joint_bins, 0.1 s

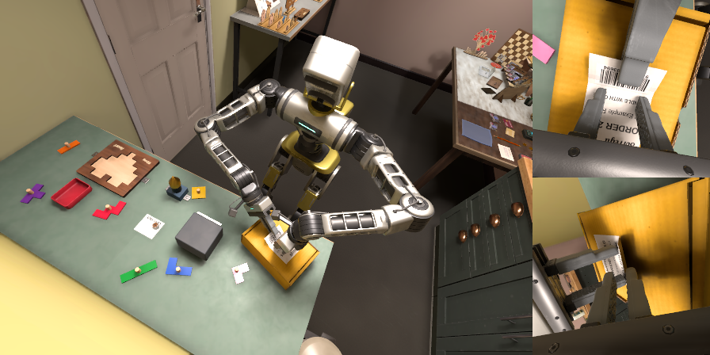R joints 72 22 -76 96 -95 45 -105, 460 117 105, 14 81 -57, -6 -57 -82, 13. L joints 107 45 -108 97 -68 71 -52, 467 160 90, -1 -26 -97, -99 15 -3, 36. Torso joints 364. Base. Camera 799 219 875, -53 -26 -81, -59 80 12

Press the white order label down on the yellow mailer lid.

129 130 129 131 129 129 128 30 128 128 128 128 128 128 128 83 128 128 128 128
